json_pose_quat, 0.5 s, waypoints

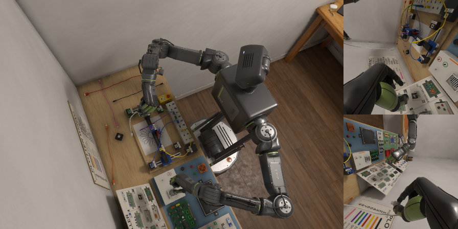R 530 -84 451, 75 20 -64, -25 97 0, 1, tips 17 36 125, 16 58 125, 7 45 65, -10 42 57, -22 41 52. L 518 249 244, 67 0 -74, 0 100 -1, 11, tips 15 -28 124, 15 -66 126, 6 -43 74, -10 -40 66, -21 -39 59. Base. Camera 608 332 1424, -19 -33 -92, -91 42 3
{"right": {"position": [0.530, -0.084, 0.451], "rotation": [0.423, -0.116, 0.897, 0.055], "gripper": 0.001, "thumb": [0.017, 0.036, 0.125], "index": [0.016, 0.058, 0.125], "middle": [0.007, 0.045, 0.065], "ring": [-0.010, 0.042, 0.057], "little": [-0.022, 0.041, 0.052]}, "left": {"position": [0.518, 0.249, 0.244], "rotation": [0.357, 0.000, 0.934, -0.003], "gripper": 0.011, "thumb": [0.015, -0.028, 0.124], "index": [0.015, -0.066, 0.126], "middle": [0.006, -0.043, 0.074], "ring": [-0.010, -0.040, 0.066], "little": [-0.021, -0.039, 0.059]}, "base": [0.000, 0.000, 0.000]}

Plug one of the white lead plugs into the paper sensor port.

{"right": {"gripper": 0.000, "thumb": [0.017, 0.042, 0.123], "index": [0.017, 0.051, 0.123], "middle": [0.007, 0.045, 0.064], "ring": [-0.010, 0.043, 0.056], "little": [-0.021, 0.041, 0.052]}, "left": {"rotation": [0.357, 0.000, 0.934, -0.002], "gripper": 0.012, "thumb": [0.015, -0.029, 0.124], "middle": [0.006, -0.044, 0.074], "little": [-0.021, -0.040, 0.059]}}
